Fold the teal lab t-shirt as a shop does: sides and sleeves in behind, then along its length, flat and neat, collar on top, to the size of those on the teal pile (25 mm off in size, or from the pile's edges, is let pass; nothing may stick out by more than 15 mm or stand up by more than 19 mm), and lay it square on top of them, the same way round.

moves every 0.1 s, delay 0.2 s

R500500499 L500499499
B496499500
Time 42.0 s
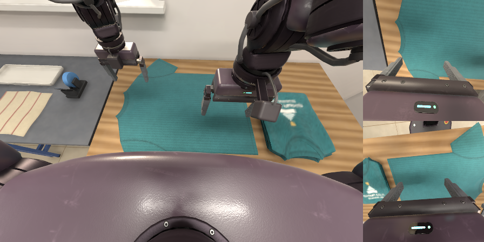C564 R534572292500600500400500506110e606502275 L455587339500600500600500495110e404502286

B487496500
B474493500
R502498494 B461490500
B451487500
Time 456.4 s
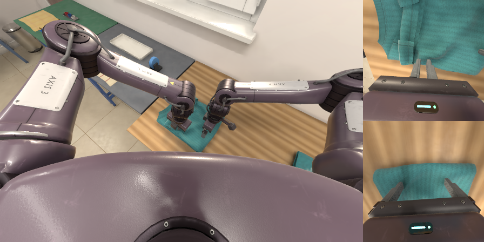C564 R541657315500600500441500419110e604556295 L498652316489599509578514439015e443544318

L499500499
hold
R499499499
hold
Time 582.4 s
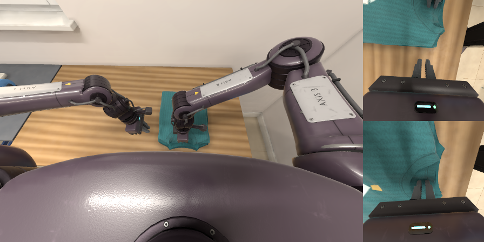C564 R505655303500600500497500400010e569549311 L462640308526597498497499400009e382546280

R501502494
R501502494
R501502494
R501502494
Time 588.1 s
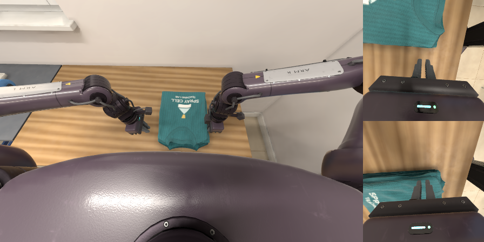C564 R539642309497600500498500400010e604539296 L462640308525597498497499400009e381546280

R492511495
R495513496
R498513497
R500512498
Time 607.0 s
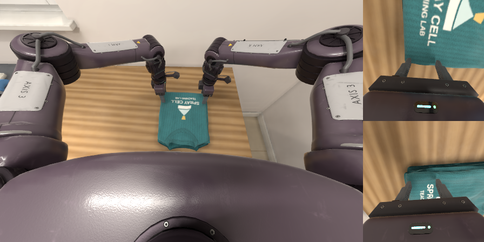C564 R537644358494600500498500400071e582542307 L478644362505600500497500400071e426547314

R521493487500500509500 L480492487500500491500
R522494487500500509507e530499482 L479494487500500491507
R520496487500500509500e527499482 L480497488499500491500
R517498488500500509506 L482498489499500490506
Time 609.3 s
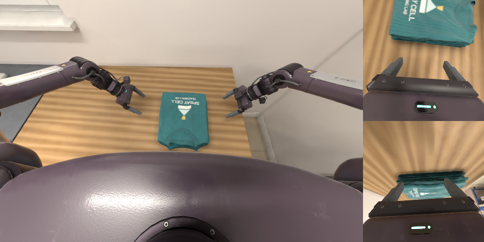C564 R563641341443582503497501400108e624547274 L450642347557582496496498400108e384552284

R500500499
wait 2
R498499498500500499500 L502499498501500501500
R496499498500500498496 L504500498501500502496
R493499497500500496500 L506500497500500503500
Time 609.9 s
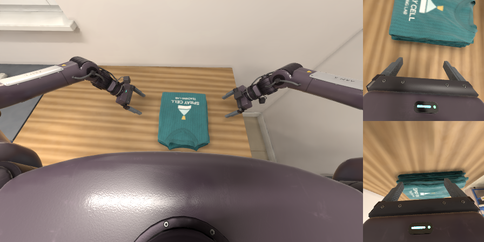C564 R563641341443582503497501400108e624547274 L450642347557582496496498400108e384552284

R491500496500500495495 L509499496500500505495e505495507
R489500496500500494500 L511499495501500506500
R488500496499500493495 L512500494501500507500
R487500495499500493500 L513500493500500508495
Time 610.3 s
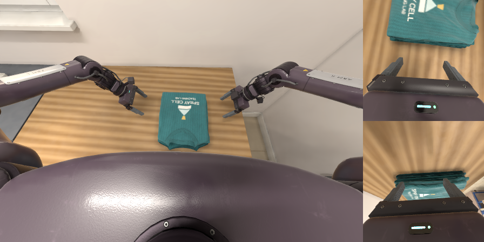C564 R560642340448585502498501400103e623547275 L453642346552585497496498400103e385551285

R486500495500500492495 L513500494500499508500
R486500494500500492500 L514500494501499508495
R486500495500500492495 L514500493501500508500
R486500495500500492500e488495516 L513500494500500508495
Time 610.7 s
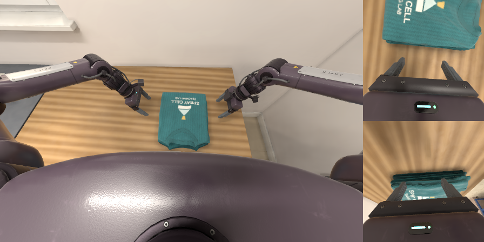C564 R554642338459591501498500400093e620545279 L458642343542591498497499400093e387550288

R486500495500500492495e486494517 L512500494500500508500
R487500495500500492500e484495517 L513500494501500508495
R487499494500500492495 L513499493501500508500
R487500494499500492500 L512500493500500508495
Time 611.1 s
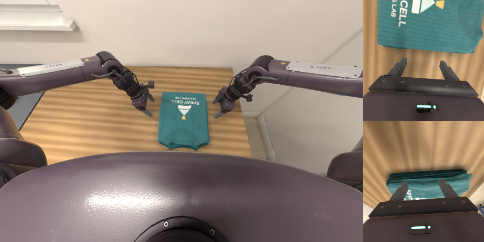C564 R548642336470595501498500400083e616543285 L464642341530595499498499400083e391550293

R486500495500500492495 L512500494500500508500
R486501494500500492500 L512501493501500508495
R486501494500500492495 L513502492501500508500
R485504494500500492500 L514504492500500508495e526496520
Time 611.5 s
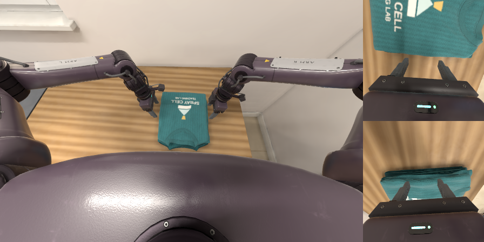C564 R542642334482598501498500400073e609541292 L470642338518598499498500400073e398549300

R485506494499500492495 L514506493500500509500e529498520
R489508495499500492500e472501517 L510508495500500509495
R493508496500500493495 L506509496500500507500
R496510497500500495500 L503510497500500504495
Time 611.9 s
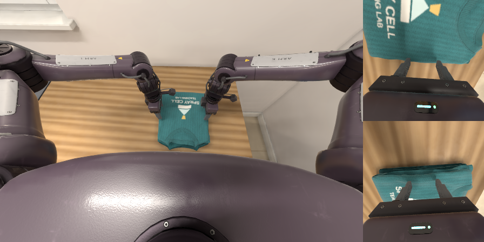C564 R535644332494600500497499400063e599541300 L476644335505600500498500400063e408547307

R499512497500500498500 L500512497
R500511499 L500511499
R501510499 L501511499
R500508499 L501508499
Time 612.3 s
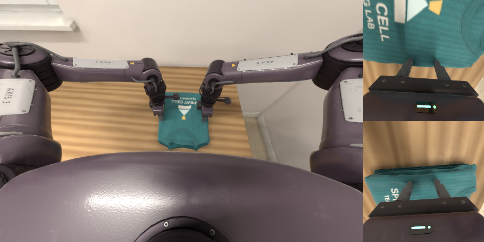C564 R534649331500600499497499400058e592543304 L477650335500600500498500400058e414549310

R500506499 L500505499
hold
hold
L500500499
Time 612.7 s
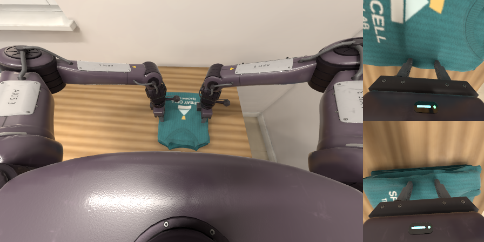C564 R534653331500600499497499400058e591545304 L477653335500600500498500400058e415551310

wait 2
R500502499 L500502499
R500504499 L500503499
L500504499
R500503499 L500504499
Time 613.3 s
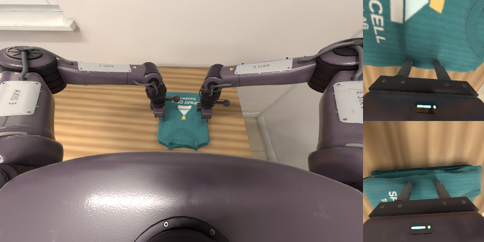C564 R534653332500600500497500400058e591545304 L477654335500600500498500400058e415552310

L500504499
R500504499 L500505499
R500505499
L500505499
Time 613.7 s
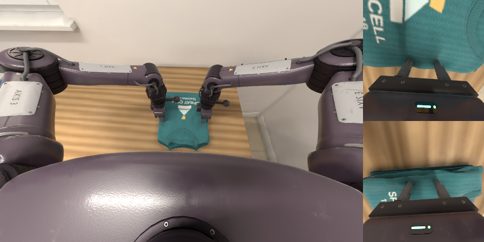C564 R534654332500600500497500400058e591546305 L477654335500600500498500400058e415552311

R501505499
hold
R500505499
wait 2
R500506499
hold
R501505499
hold
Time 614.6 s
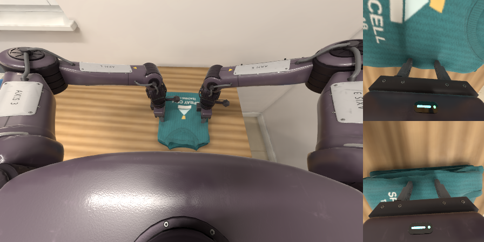C564 R534654333500600500497500400058e591546305 L477654336500600500498500400058e415553312

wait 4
R500503499 L499503499
R500500499 L499500499
R500496499 L500496499
R500491499 L500491499
R500488498 L500486498
R500486498 L500484498
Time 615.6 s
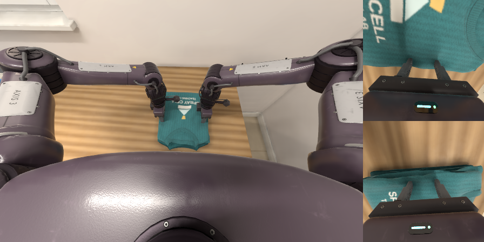C564 R534653332500600499497499400058e591546304 L477653335500600500498500400058e415552311

R500487499501501500500 L500485498
R500490500500504500503 L500487499500501499508
R498492503500509500500 L497489501500501495500
R497493508500513500505 L492490503500500492515
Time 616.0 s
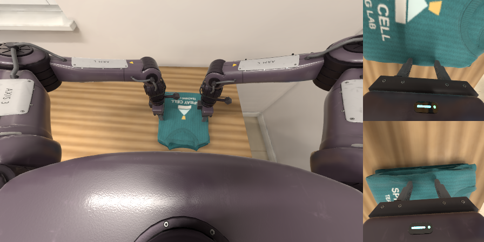C564 R534648332500600500497500400058e593543303 L477647335500600500498500400058e413549310

R495495512500515500500 L487491504500500491500
R493495514500516500500 L484491504500500491523
R493496516500516500500 L482492505500500491500
R495497516500516500503e487500506 L481494506500500491506
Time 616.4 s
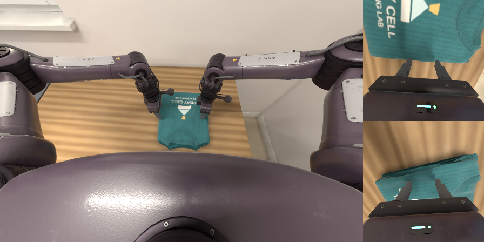C564 R533645335500600500479500402063e592543304 L473643336510599500497500400068e405548305

R495498515500515500500 L482496506499500491500
R496499514500514500500 L484497506499500490506
R497501511500513500500 L485499505500500490500
R497500510501512500503 L485499505500500490506
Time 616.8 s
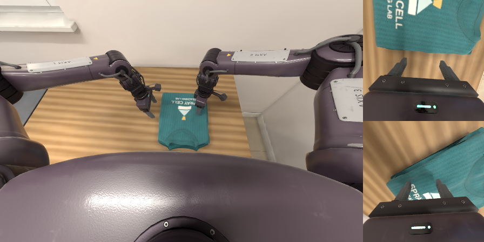C564 R530645343500600500456500410066e587545306 L466642339524597499497500400087e394549296

R497500510501511500500 L485499505500500490500
R497500510500511500500 L486499506500500489505
R497501508500511500500 L486500506499500490500
R498502508500510500500 L486500506499500491504
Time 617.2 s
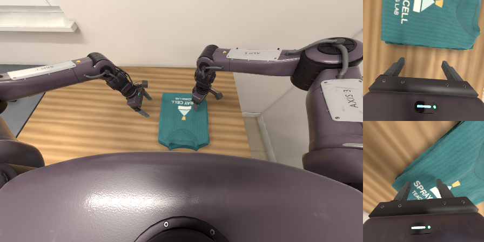C564 R529645348500600500439500420069e583547307 L459642342539592498497500400099e388550289

R499502507500509500500 L489501505500500491500
R499501505501508500503 L491501504500500492500
R499501503501506500500 L492501503500499495500
R500501501500504501500 L495500502500499497500
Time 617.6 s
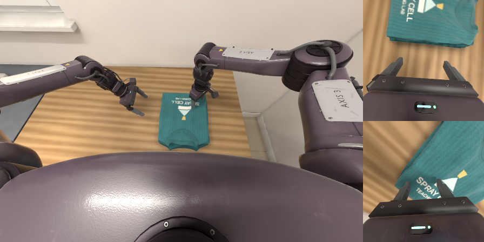C564 R527646352500600499428500431069e580549308 L453642345552585497496499400108e385552284

L498500500
hold
hold
hold
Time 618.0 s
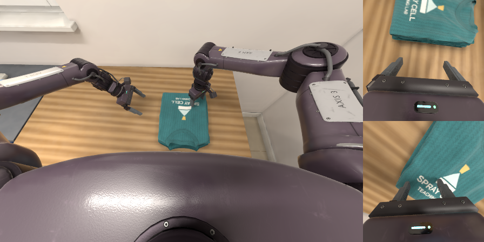C564 R527647353500600500423500436072e580550308 L450643346557582497497499400108e384552284

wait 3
L502499499
hold
L502499498
hold
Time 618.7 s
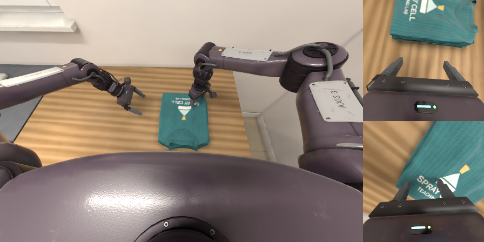C564 R527647353500600500423500436072e580550308 L450643346557582497497499400108e384552284

hold
R502501499
R502503499
R501505499
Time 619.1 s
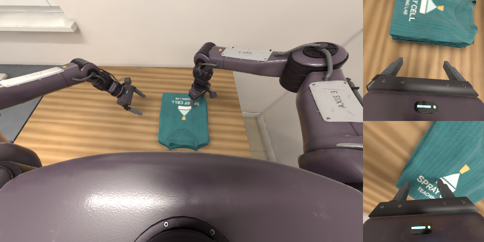C564 R527647353500600500423500436072e580550308 L450643346557582497497499400108e384552284

R500505499
R501506499
R501506499
R501506498
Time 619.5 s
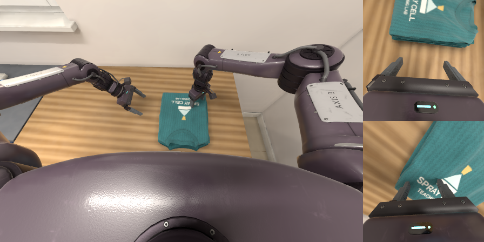C564 R527649353500600500423500436072e579551308 L450643346557582497497499400108e384552284

R501506498
R501506499500500499497
R501506499501500499509
R501505499
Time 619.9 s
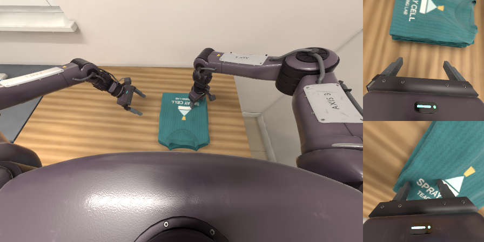C564 R527652353500600500423500436072e579553308 L450643346557582497497499400108e384552284

R501503499
hold
hold
hold
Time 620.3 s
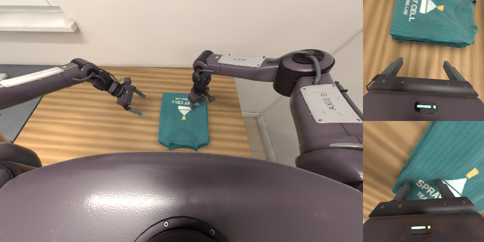C564 R527654353501600500423501436071e578554309 L450643346557582497497499400108e384552284

hold
R501501499
R501503499
R501504499
R501503499
R501504498
R501505499500500500500
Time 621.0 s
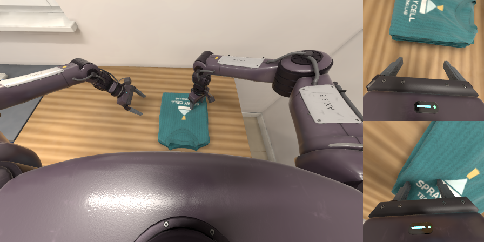C564 R527655354500600500423501436071e577555309 L450643346557582497497499400108e384552284

hold
R501505498
hold
hold
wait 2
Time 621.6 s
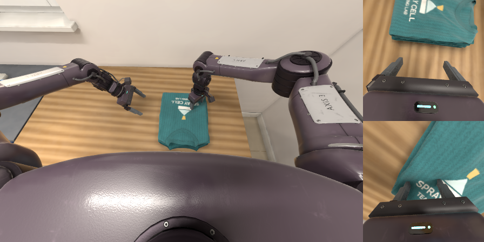C564 R527655354500600500423500436071e577555309 L450643347557582497497499400108e384552284

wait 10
R501500499500500500500
hold
R501497499
R501491498
R501487498
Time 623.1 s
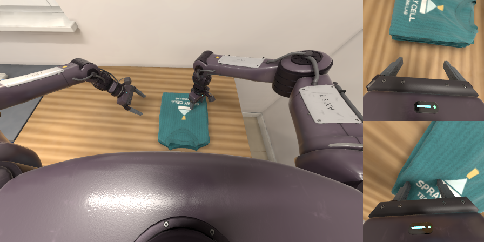C564 R527655354500600499424499436071e578555309 L450643346557582497497499400108e384552284

R501484499
R501485499
R501487499500499500505
R503489498501495503500
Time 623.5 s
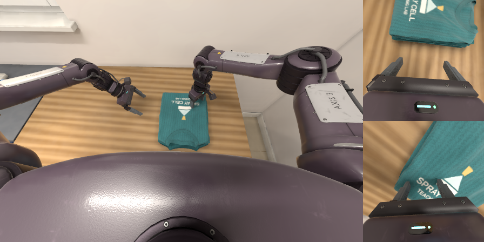C564 R527649353500600500424500436071e579552308 L450643346557582497497499400108e384552284

R506491497502490506508
R512492496502488507500
R516492495502487507511
R520493494502487507500 L501499499
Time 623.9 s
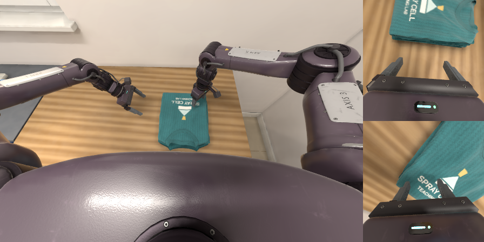C564 R529645353494600501431497428079e584550307 L450643346557582497497499400108e384552283

R522494493502487507504
R523495492502487507500e527494484
R524496492502488507504
R523497492502488507500
